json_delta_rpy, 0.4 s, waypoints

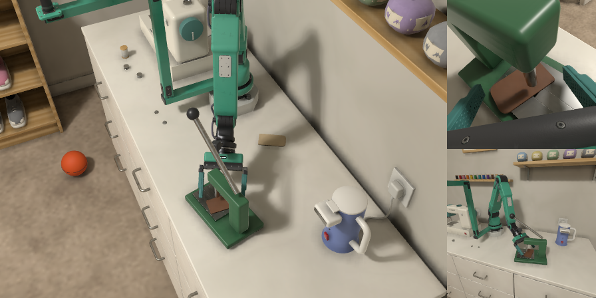R 408 -229 52, 71 -40 -58, -49 -87 0, 110. Camera 1250 -574 1232, -63 26 -73, 41 91 -3

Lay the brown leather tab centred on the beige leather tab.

{"arm": {"position": {"x": 9.4, "y": -1.9, "z": -9.5}, "rotation": {"roll": -0.7, "pitch": -1.4, "yaw": 0.2}}}
